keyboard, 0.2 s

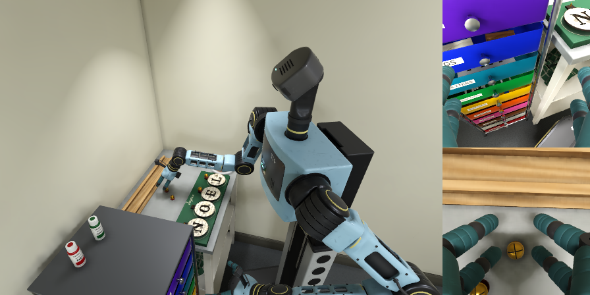R -299 886 959, -48 87 10, 21 0 98, 32, tips 19 -24 131, 19 24 131, -19 24 131, -19 -23 131. L 7 827 416, -71 52 48, 57 1 82, 112, tips 19 66 131, 19 -66 131, -19 -66 131, -19 66 131. Base. Camera 939, 0 57 82, 100 0 0

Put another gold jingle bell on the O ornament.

R> f11 s1
